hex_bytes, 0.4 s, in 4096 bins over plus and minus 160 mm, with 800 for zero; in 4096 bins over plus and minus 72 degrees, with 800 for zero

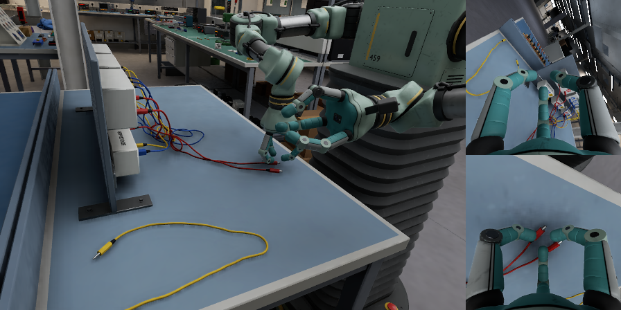R 145 364 703, 7 100 1, 28 -1 -96, 25, tips 0 -21 133, 17 10 133, -18 10 133. L 105 169 451, -95 10 -30, -10 -99 -3, 26, tips 0 21 147, 18 -10 147, -18 -11 147. Base. Camera 384, 4 46 89, 100 -8 0

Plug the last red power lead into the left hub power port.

8047F989E800800806D20800800800800800800800800800800800800800800800D0C800800800800800800800800800800800800
